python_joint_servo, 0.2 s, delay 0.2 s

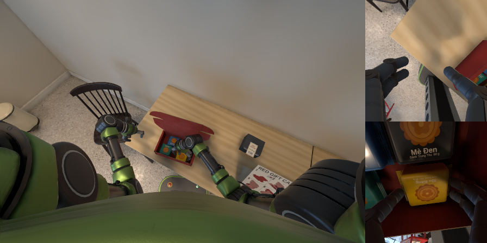R joints -35 -8 87 35 -61 131, 311 26 840, -21 -2 -98, -25 -97 7, 75, tips 0 -46 145, 12 46 147, -12 47 146. L joints 31 -8 105 40 -105 82, 381 321 943, 0 0 -100, 26 -96 0, 57, tips 0 38 145, 12 -37 147, -12 -36 147. Torso joints 798. Base. Camera 95 5 1783, 44 3 -90, 7 -100 0
right.servo_j([-0.612, -0.137, 1.523, 0.606, -1.057, 2.295])
right.gripper.move(0.075)
right.move_thumb(0.000, -0.046, 0.145)
right.move_index(0.012, 0.046, 0.147)
right.move_middle(-0.012, 0.047, 0.146)
left.servo_j([0.539, -0.145, 1.836, 0.698, -1.837, 1.437])
left.gripper.move(0.057)
left.move_thumb(0.000, 0.038, 0.145)
left.move_index(0.012, -0.037, 0.147)
left.move_middle(-0.012, -0.036, 0.147)
torso.move(0.798)
base.move(0.000, 0.000, 0.000)

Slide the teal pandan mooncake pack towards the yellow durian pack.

right.servo_j([-0.630, -0.164, 1.587, 0.567, -1.049, 2.320])
right.gripper.move(0.078)
right.move_thumb(0.000, -0.048, 0.145)
right.move_index(0.012, 0.048, 0.147)
right.move_middle(-0.012, 0.048, 0.146)
left.gripper.move(0.056)
left.move_thumb(0.000, 0.037, 0.145)
left.move_index(0.012, -0.036, 0.147)
